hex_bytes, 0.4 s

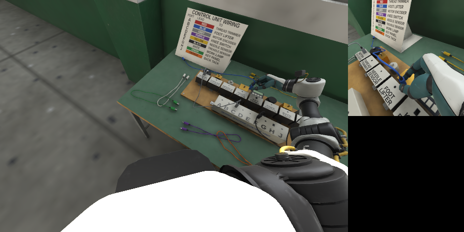R 465 509 469, -72 69 4, 6 0 100, 2, tips 14 36 125, 15 60 126, 7 45 64, -10 43 57, -22 42 52. Base. Head -12 57. Camera 614, 1 88 47, 100 -1 0

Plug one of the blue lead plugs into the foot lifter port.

8907F290282084281DFFF800800800800800800800800800800800800800800800800800800800800
